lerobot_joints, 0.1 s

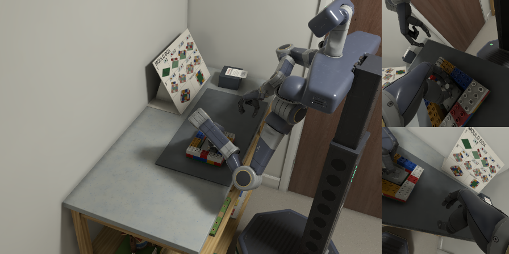R joints 26 67 -104 127 27 -100 99, 350 -45 110, 0 1 -100, 100 0 0, 40, tips 15 20 124, 24 75 126, 6 74 125, -10 40 66, -21 39 60. L joints 69 38 -74 99 75 -96 -79, 387 188 58, 10 -2 -100, 16 99 -1, 16, tips 15 -31 124, 24 -60 125, 6 -63 124, -10 -43 56, -22 -42 51. Torso joints 603. Base. Camera -300 1441 1269, 43 -66 -62, -83 -56 3
{"right_j1.pos": 26.0, "right_j2.pos": 66.8, "right_j3.pos": -103.9, "right_j4.pos": 127.4, "right_j5.pos": 26.6, "right_j6.pos": -100.4, "right_j7.pos": 98.9, "right_grip.pos": 41, "right_thumb_x.pos": 15.3, "right_thumb_y.pos": 19.7, "right_thumb_z.pos": 124.0, "right_index_x.pos": 24.0, "right_index_y.pos": 74.6, "right_index_z.pos": 125.6, "right_middle_x.pos": 6.3, "right_middle_y.pos": 74.2, "right_middle_z.pos": 125.3, "right_ring_x.pos": -9.8, "right_ring_y.pos": 40.4, "right_ring_z.pos": 65.9, "right_little_x.pos": -21.4, "right_little_y.pos": 39.1, "right_little_z.pos": 59.5, "left_j1.pos": 68.7, "left_j2.pos": 37.8, "left_j3.pos": -74.2, "left_j4.pos": 99.2, "left_j5.pos": 75.0, "left_j6.pos": -95.7, "left_j7.pos": -79.0, "left_grip.pos": 17, "left_thumb_x.pos": 15.5, "left_thumb_y.pos": -30.7, "left_thumb_z.pos": 123.6, "left_index_x.pos": 24.3, "left_index_y.pos": -60.2, "left_index_z.pos": 124.7, "left_middle_x.pos": 5.6, "left_middle_y.pos": -63.4, "left_middle_z.pos": 124.2, "left_ring_x.pos": -10.1, "left_ring_y.pos": -43.0, "left_ring_z.pos": 55.9, "left_little_x.pos": -21.9, "left_little_y.pos": -41.7, "left_little_z.pos": 50.6, "t1.pos": 603.0, "forward.pos": 0.0, "left.pos": 0.0, "turn_left.pos": 0.0}

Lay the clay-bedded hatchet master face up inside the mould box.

{"right_j1.pos": 26.0, "right_j2.pos": 66.9, "right_j3.pos": -103.8, "right_j4.pos": 127.5, "right_j5.pos": 26.7, "right_j6.pos": -100.5, "right_j7.pos": 98.9, "right_grip.pos": 41, "right_thumb_x.pos": 15.4, "right_thumb_y.pos": 19.3, "right_thumb_z.pos": 124.4, "right_index_x.pos": 23.9, "right_index_y.pos": 74.7, "right_index_z.pos": 125.6, "right_middle_x.pos": 6.6, "right_middle_y.pos": 74.1, "right_middle_z.pos": 125.4, "right_ring_x.pos": -9.9, "right_ring_y.pos": 40.4, "right_ring_z.pos": 66.0, "right_little_x.pos": -20.8, "right_little_y.pos": 39.5, "right_little_z.pos": 59.2, "left_j1.pos": 66.4, "left_j2.pos": 42.7, "left_j3.pos": -70.7, "left_j4.pos": 101.2, "left_j5.pos": 80.3, "left_j6.pos": -98.3, "left_j7.pos": -73.9, "left_grip.pos": 21, "left_thumb_x.pos": 15.6, "left_thumb_y.pos": -27.9, "left_thumb_z.pos": 124.1, "left_index_x.pos": 24.3, "left_index_y.pos": -65.7, "left_index_z.pos": 125.1, "left_middle_x.pos": 5.7, "left_middle_y.pos": -65.2, "left_middle_z.pos": 124.7, "left_ring_x.pos": -10.1, "left_ring_y.pos": -42.5, "left_ring_z.pos": 59.4, "left_little_x.pos": -21.4, "left_little_y.pos": -40.2, "left_little_z.pos": 53.6, "t1.pos": 602.7, "forward.pos": 0.0, "left.pos": 0.0, "turn_left.pos": 0.0}
